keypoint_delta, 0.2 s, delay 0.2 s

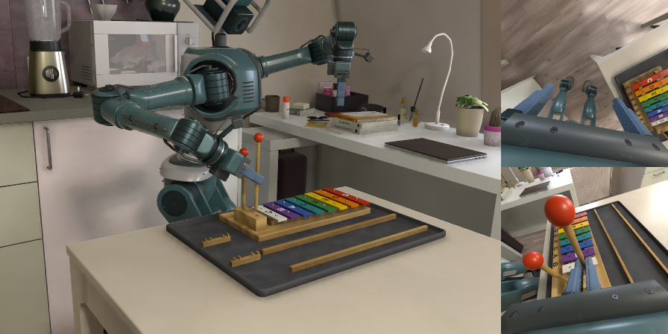R 21 342 1181, 71 56 43, 52 1 -85, 7. L 289 221 1675, 0 100 0, -14 0 -99, 110. Base. Camera 1334, 1 26 97, 100 -2 0

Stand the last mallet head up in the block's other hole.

R501504498502500496495501506 B500500500
